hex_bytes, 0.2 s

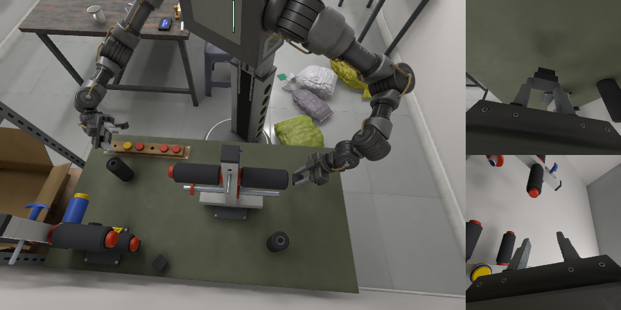R -376 591 351, 68 -39 -62, 28 -64 71, 52. L 258 812 311, -54 84 -7, -13 -16 -98, 41. Base. Camera 884, 0 89 45, 100 0 0

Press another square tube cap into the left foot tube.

8008008008008008008657C586F8167EE78AAC3B87800800800
